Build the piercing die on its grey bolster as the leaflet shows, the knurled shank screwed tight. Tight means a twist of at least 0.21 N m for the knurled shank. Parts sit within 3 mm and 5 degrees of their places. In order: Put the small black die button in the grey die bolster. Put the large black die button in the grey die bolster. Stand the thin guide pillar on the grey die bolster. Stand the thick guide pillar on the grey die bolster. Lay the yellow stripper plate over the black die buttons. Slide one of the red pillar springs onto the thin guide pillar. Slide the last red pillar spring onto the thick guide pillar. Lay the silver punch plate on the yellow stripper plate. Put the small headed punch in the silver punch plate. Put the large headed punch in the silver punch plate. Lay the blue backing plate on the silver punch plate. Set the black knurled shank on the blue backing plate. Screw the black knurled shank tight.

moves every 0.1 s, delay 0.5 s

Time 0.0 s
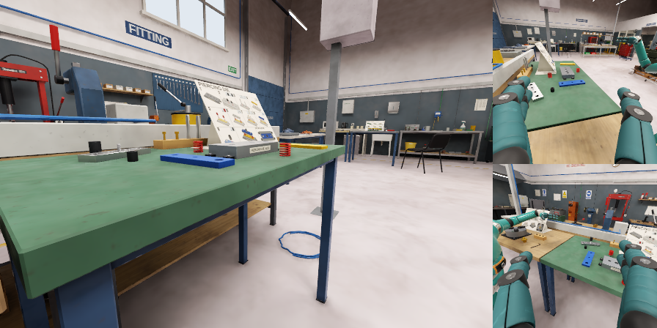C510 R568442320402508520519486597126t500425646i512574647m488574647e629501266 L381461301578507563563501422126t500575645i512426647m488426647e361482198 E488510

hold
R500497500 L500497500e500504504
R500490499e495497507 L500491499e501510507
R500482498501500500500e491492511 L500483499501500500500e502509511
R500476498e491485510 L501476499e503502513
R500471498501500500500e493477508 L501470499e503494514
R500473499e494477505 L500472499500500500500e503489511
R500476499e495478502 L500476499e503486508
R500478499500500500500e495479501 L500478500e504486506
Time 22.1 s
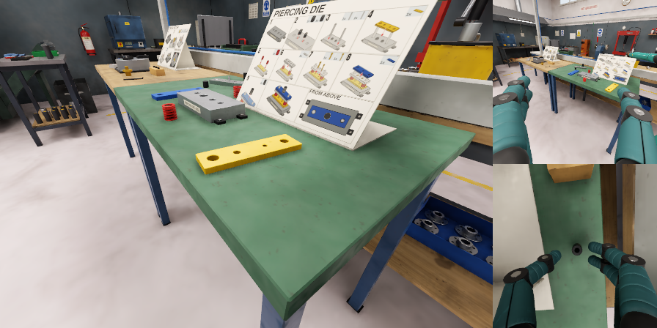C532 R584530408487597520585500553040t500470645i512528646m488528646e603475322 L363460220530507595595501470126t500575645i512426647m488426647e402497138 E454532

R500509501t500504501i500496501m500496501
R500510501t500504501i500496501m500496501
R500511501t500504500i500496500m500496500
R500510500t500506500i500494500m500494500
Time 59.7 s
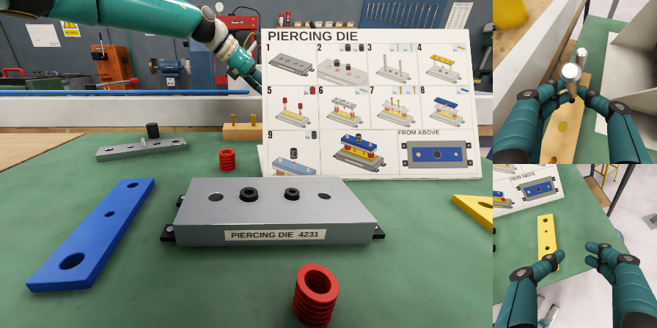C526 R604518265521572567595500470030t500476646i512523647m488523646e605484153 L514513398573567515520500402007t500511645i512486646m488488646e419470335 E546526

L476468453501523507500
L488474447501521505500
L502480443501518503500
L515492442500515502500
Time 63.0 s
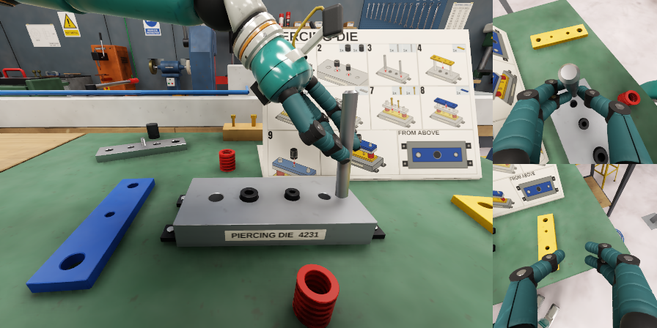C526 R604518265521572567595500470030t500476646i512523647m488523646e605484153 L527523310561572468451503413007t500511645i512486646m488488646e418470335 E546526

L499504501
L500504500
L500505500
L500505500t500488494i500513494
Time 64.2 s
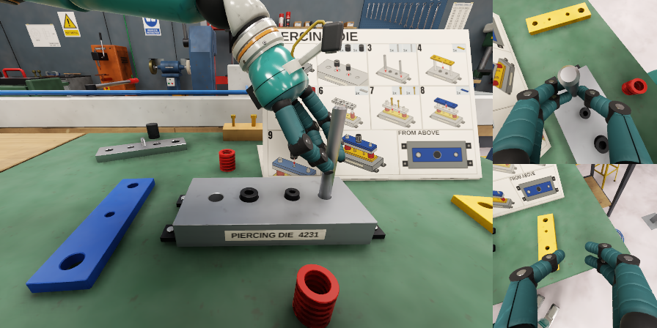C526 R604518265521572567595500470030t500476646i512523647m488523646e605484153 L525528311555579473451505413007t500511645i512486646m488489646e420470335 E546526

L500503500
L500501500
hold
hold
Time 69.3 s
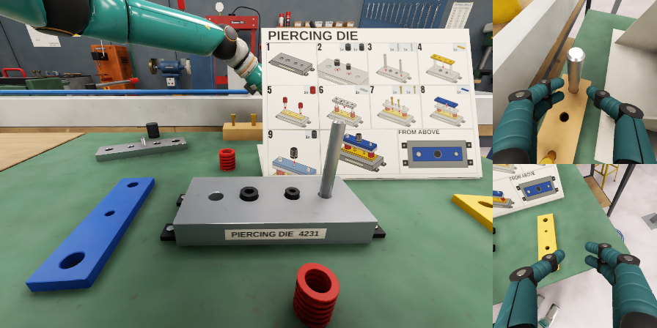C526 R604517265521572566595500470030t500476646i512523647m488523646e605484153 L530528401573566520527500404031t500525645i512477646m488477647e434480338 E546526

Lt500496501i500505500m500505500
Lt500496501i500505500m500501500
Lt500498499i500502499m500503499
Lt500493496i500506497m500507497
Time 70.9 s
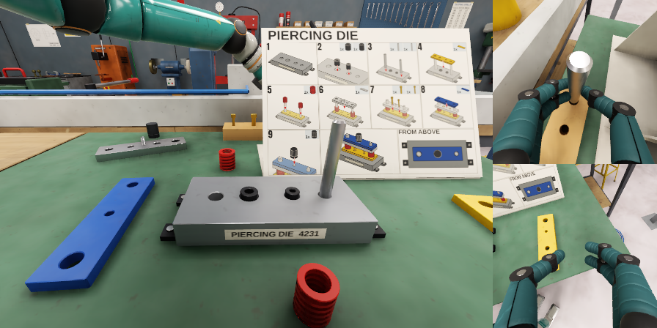C526 R604517265521571567595500470030t500476646i512523647m488523646e605484153 L532518402572566520527500404011t500516645i512487646m488489646e437476338 E546526

L489491500
hold
hold
hold
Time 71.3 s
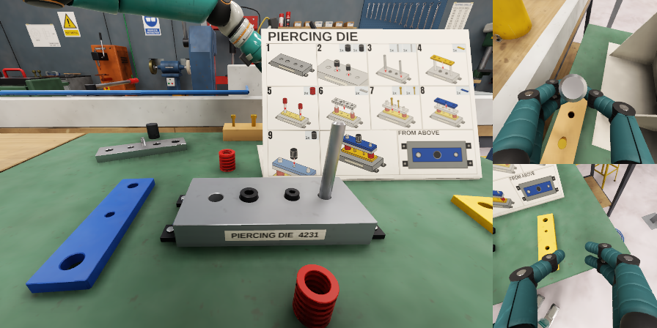C526 R604518265521572567595500470030t500476646i512523647m488523646e605484153 L523507403572566521527500404011t500516645i512487646m488490646e428469337 E546526

B497501505
B487503518
B475507537
B465509552
B460510559
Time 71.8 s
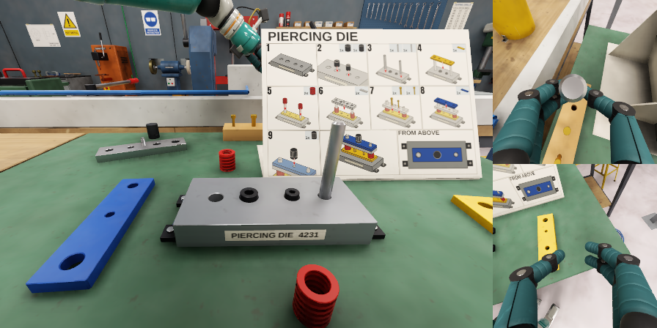C526 R604518265521572567595500470030t500476646i512523647m488523646e605484153 L520505403572566520527500404011t500516645i512487646m488490646e426468337 E546526

B460510558
B466509550
B477506535
L503500501 B490503516
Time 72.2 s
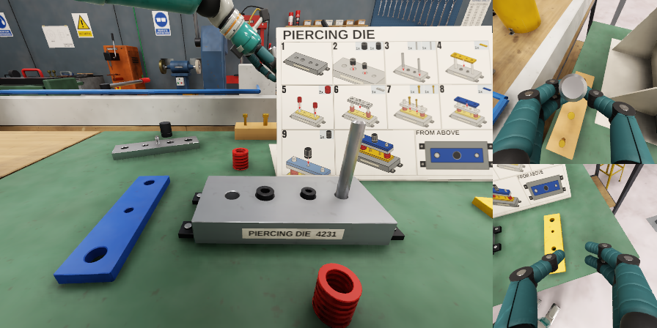C526 R604518265521572566595500470030t500476646i512523647m488523646e603484155 L520506403572566520527500404011t500516645i512487646m488490646e421468334 E546526

hold
hold
Lt500487494i500511495m500506497
hold
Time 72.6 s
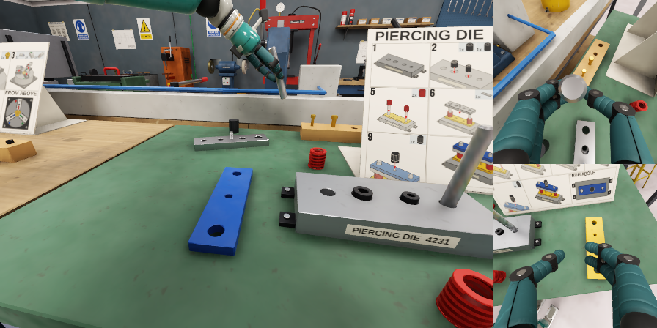C526 R604517265521572567595499470030t500476646i512523647m488523646e605484154 L520505403573566520527500404011t500516645i512487646m488490646e425468336 E546526

hold
hold
hold
hold
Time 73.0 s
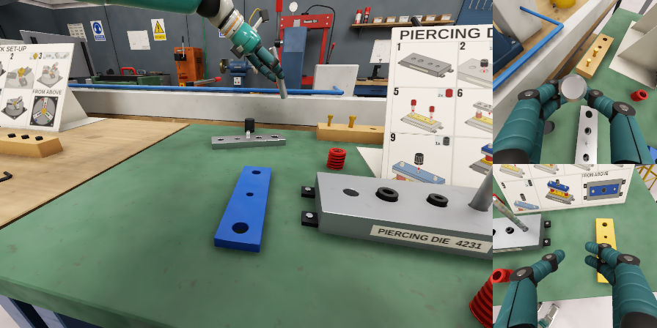C526 R604518265521572566595500470030t500476646i512523647m488523646e605484153 L520506403572566520527500404011t500516645i512487646m488490646e426468337 E546526

hold
L501500491
L504502481500501500500
L507504468500503500500
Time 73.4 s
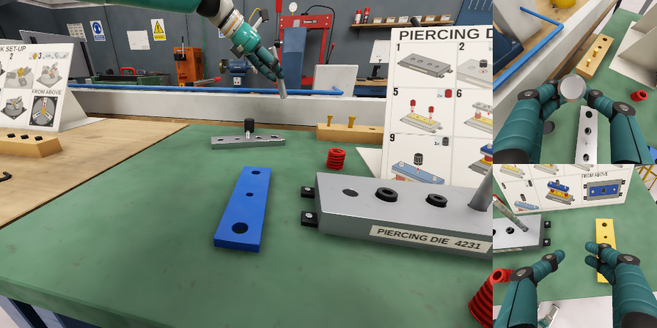C526 R604518265521572567595500470030t500476646i512523647m488523646e605484153 L520505403572566520527500404011t500516644i512487646m488489646e426468337 E546526

L510506457500504500500
L512507449500505500500
L513507445500506500500
L513507444500507500500
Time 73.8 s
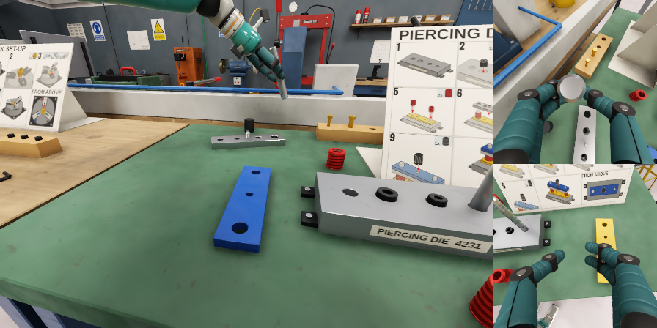C526 R604518265521572567595500470030t500476646i512523647m488523646e605484153 L521506399573566520526500403011t500516644i512487646m488489646e424467336 E546526

L513508444499507500500
L513508445499507500500
L513508445500507500500
L513509443500507500500
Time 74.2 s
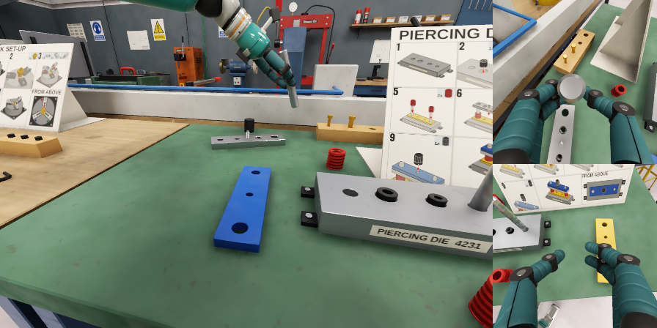C526 R604518265521572567595500470030t500476646i512523647m488523646e605484153 L526509375574566514518501402011t500516644i512487646m488489646e418464334 E546526

L514509443500506499500e508502503
L514509444500504499500
L514509444
L512508448500501500500
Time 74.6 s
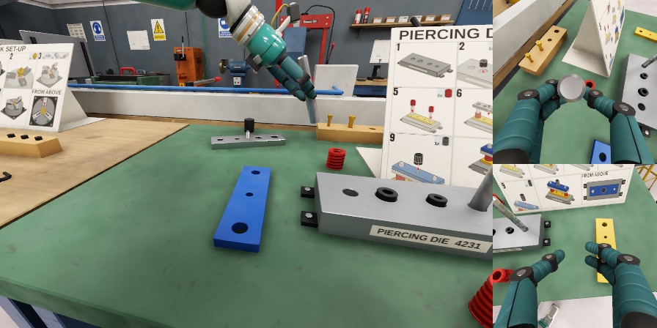C526 R604518265521572567595500470030t500476646i512523647m488523646e605484153 L531513354575566507509500400011t500516644i512487646m488489646e416463333 E546526

L511509454
L508508466
L506506477i500513495m500506498
L503505488
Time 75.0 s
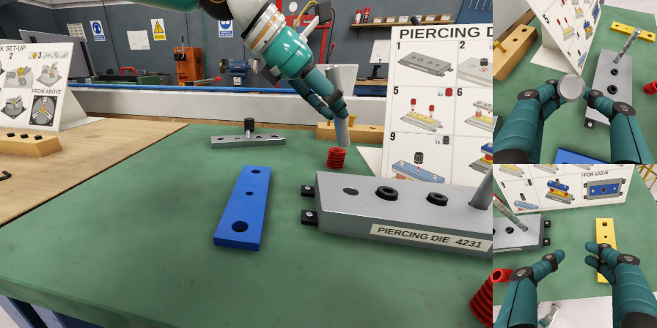C526 R604517265521572567595500470030t500476646i512523647m488523646e605484153 L537517330575566503503500400011t500516644i512487646m488489646e420466335 E546526

L501503493
L500501497
L500500499
hold
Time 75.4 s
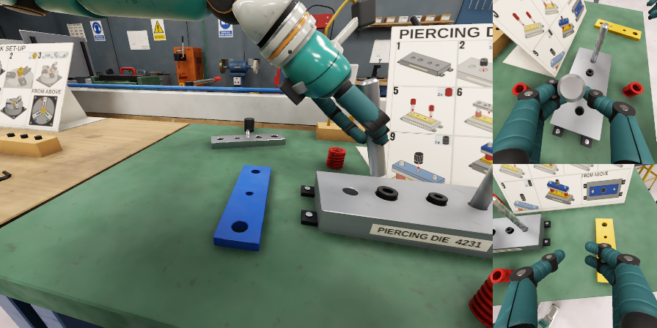C526 R604517265521572567595500470030t500476646i512523647m488523646e605484153 L541521314575566502503500400011t500516644i512487646m488489646e427474337 E546526

hold
L499498500500500503500
L497497500500500506500
L495496500501500511500
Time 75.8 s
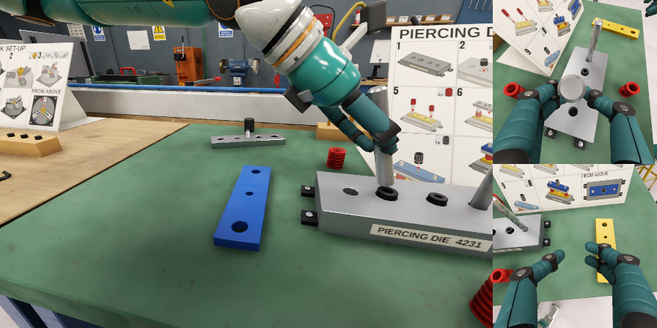C526 R604517265521572567595500470030t500476646i512523647m488523646e605484153 L541522312575566502502500400011t500516644i512487646m488489646e428476337 E546526

L494496499502500515500
L494495499502500516500
L493497499501500516500
L493500499501500512500
L494503499501500507500
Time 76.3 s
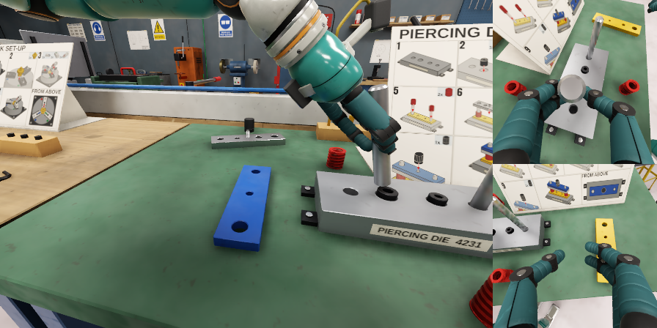C526 R604517265521572567595500470030t500476646i512523647m488523646e605484153 L540521312569572502502501400011t500516644i512487646m488489646e430473338 E546526

L496504500500500504500
L497504501
hold
hold
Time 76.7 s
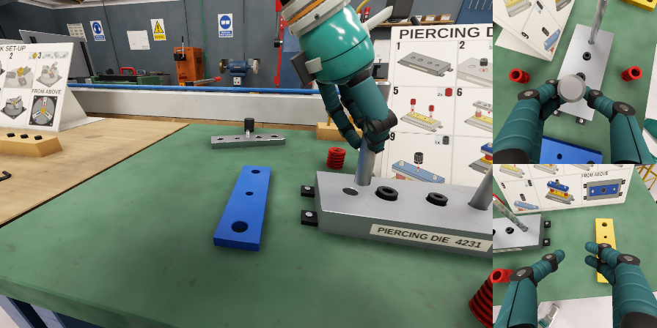C526 R604517265521572566595500470030t500476646i512523647m488523646e605484153 L537521312552585504502504400011t500516644i512487646m488489646e438469339 E546526

hold
L500500499
L500503499
L500505499e501500499
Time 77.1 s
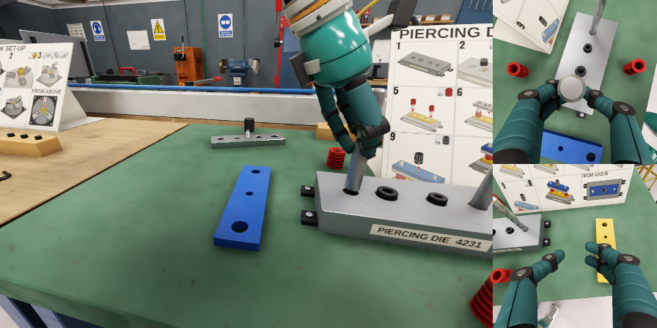C526 R604517265521572567595500470030t500476646i512523647m488523646e605484153 L535523312549587504502504400011t500516644i512487646m488489646e438469339 E546526

L500505500e500499499
L501503500
L500505500
L500504500
L499504500
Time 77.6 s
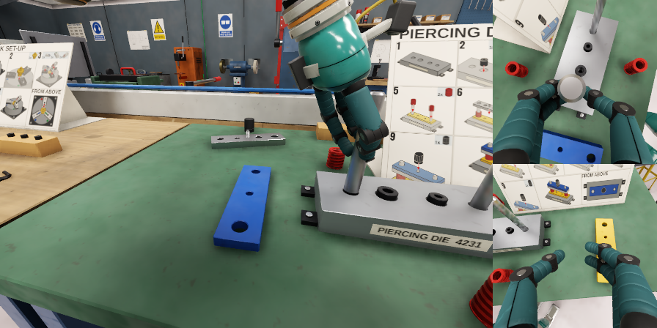C526 R604518265521572566595500470030t500476646i512523647m488523646e605484153 L535524312549587504502504400011t500516644i512487646m488489646e439470339 E546526

L499504499
L500505499
L500505500
L500504500
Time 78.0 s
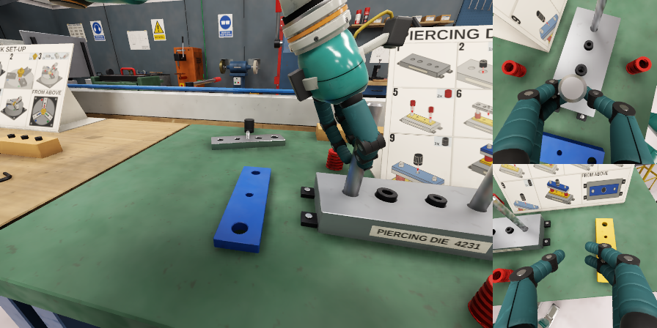C526 R604518265521572567595500470030t500476646i512523647m488523646e605485153 L536527312549587504502504400011t500516644i512487646m488489646e439471339 E546526

L500504500
L500504500
L500503500
hold
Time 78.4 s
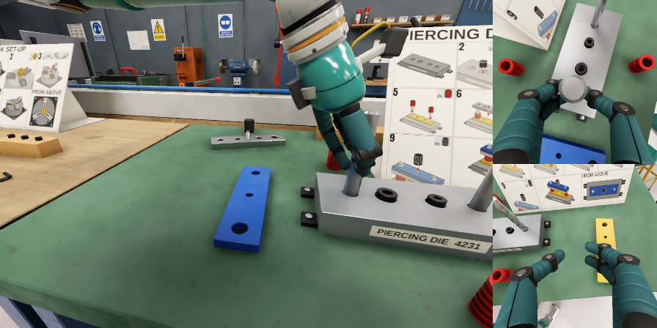C526 R604518265521572567595500470030t500476646i512523647m488523646e605484153 L535529312549587504502504400011t500515644i512487646m488489646e439472339 E546526

hold
hold
L500501500t500494497i500507497m500503499
Lt500499500i500501500m500501500
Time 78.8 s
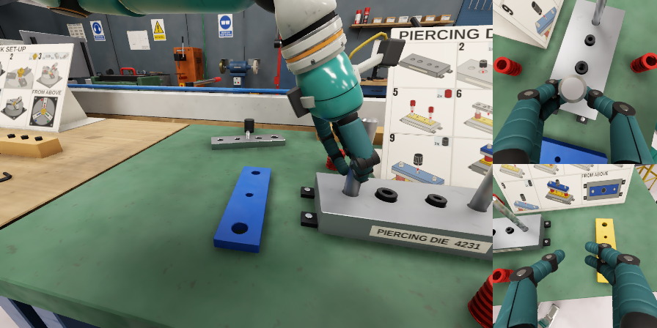C526 R604518265521572567595500470030t500476646i512523647m488523646e605484153 L536531312549587504502504400011t500516644i512487646m488489646e439473339 E546526

Lt500501500i500498500m500498500
L499500499t500502500i500497500m500497500
Lt500504500i500496500m500496500
L499498500t500507500i500493500m500491500
L498496500t500505501
L496492500
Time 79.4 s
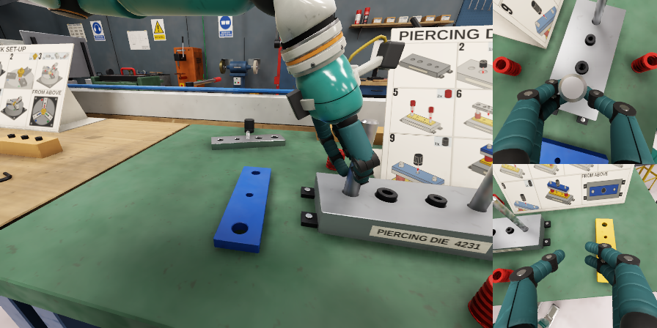C526 R604518265521572567595500470030t500476646i512523647m488523646e605484153 L536531312549587504502504400013t500517645i512485647m488488646e439473339 E546526

L491484499m500497501
L487476499
L487477499
L490482499
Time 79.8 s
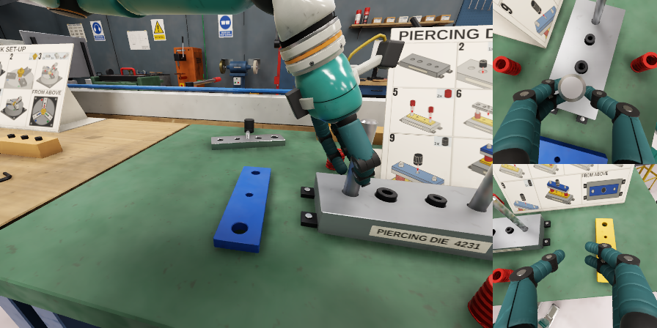C526 R604518265521572567595500470030t500476646i512523647m488523646e605485153 L535531312549587504502504400026t500523645i512479647m488480646e438473339 E546526

L494490499500500500500
Lt500501500
hold
hold
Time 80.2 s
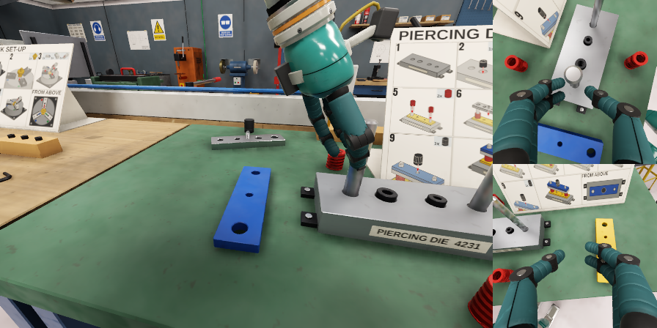C526 R604518265521572567595500470030t500476646i512523647m488523646e605485153 L530522312549587504502504400029t500524645i512477647m488477647e433467338 E546526

E491500
E468501
E435503
E404505
E384506
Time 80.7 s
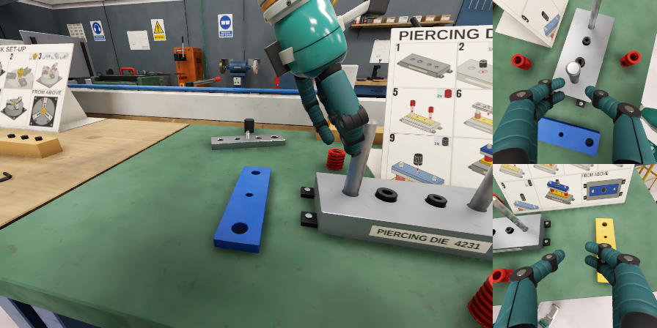C526 R604518265521572567595500470030t500476646i512523647m488523646e605485153 L529520311549587504502504400030t500524645i512477647m488477647e432465338 E546526

E383506
E401504
E435503
hold
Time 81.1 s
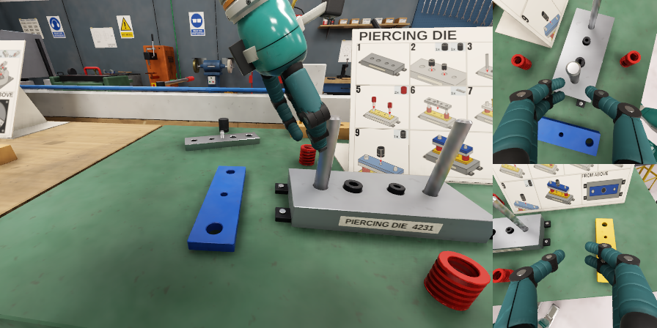C527 R594518287506572570600500491030t500476646i512523647m488523646e618484178 L510520316547587515523504403030t500524645i512477647m488477647e409465321 E533526

hold
hold
hold
hold
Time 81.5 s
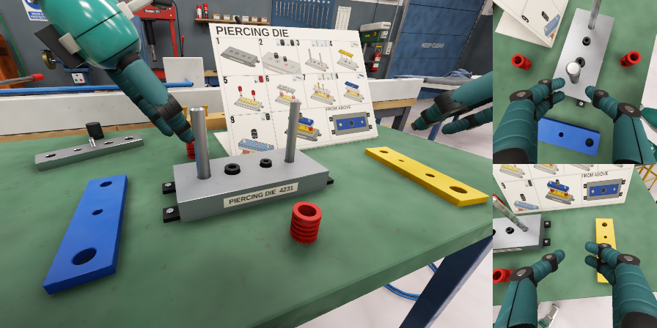C528 R559517322476572566594500535030t500476646i512523647m488523646e628484234 L471519312536587534563504422030t500524645i512477647m488477647e378465273 E508528

hold
R504502507496500498500t500498499i500501499m500502500 L496493499
R508505515491501496500t500490499i500510499m500510500 L491485498
R512508523484502493500t500482500i500518500m500518500 L483478503
R515511528479502491500t500478500i500522500m500522500 L476477512
R515514531475502489500 L469482526501496498500
